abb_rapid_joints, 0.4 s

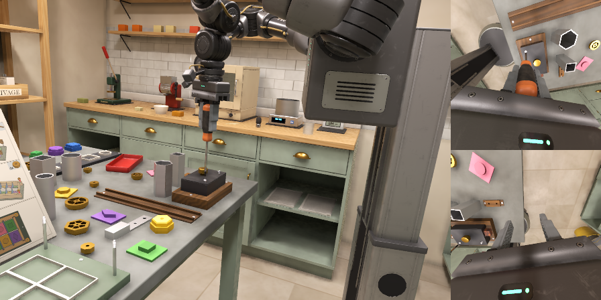R joints 111 44 -127 115 -64 5 -23, 470 -330 182, 0 0 -100, 0 -100 0, 56. L joints 111 -5 -106 115 -65 11 80, 377 -17 228, 0 0 -100, 77 -64 0, 29. Torso joints 873. Base. Camera 161 867 388, 18 -95 -24, -98 -20 7
T_ROB_R: MoveAbsJ [111.3,44.0,-126.8,115.0,-64.1,5.0,-22.7], vmax, fine, tool0;
T_ROB_R: g_MoveTo 55.6;
T_ROB_L: MoveAbsJ [110.6,-4.9,-106.3,114.9,-65.2,11.3,79.6], vmax, fine, tool0;
T_ROB_L: g_MoveTo 28.9;
Set_torso [872.9];
Set_base [0.0,0.0,0.0];

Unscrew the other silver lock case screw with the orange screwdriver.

T_ROB_R: MoveAbsJ [111.2,44.1,-126.8,115.0,-64.0,4.9,-22.8], vmax, fine, tool0;
T_ROB_L: MoveAbsJ [113.6,-5.7,-109.9,115.6,-60.0,11.9,26.1], vmax, fine, tool0;
T_ROB_L: g_MoveTo 0.2;
Set_base [-0.1,0.0,0.0];
